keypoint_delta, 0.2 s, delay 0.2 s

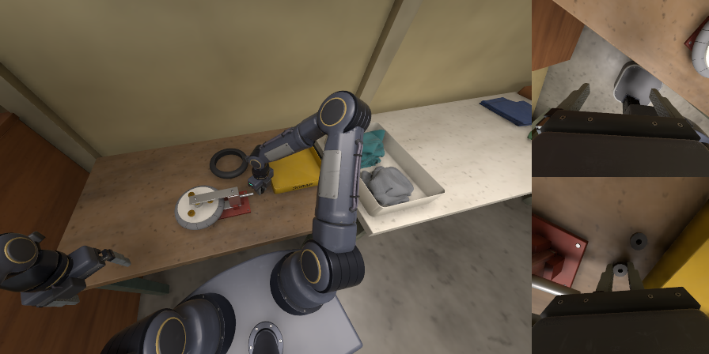R -20 693 437, 0 100 0, 68 0 74, 24. L -418 516 57, 0 100 0, 73 0 68, 110. Base. Camera 1508, 0 80 59, 100 0 0

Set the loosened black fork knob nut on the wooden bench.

R499501500483499479520499521 L500500500500500500500500500 B500500500
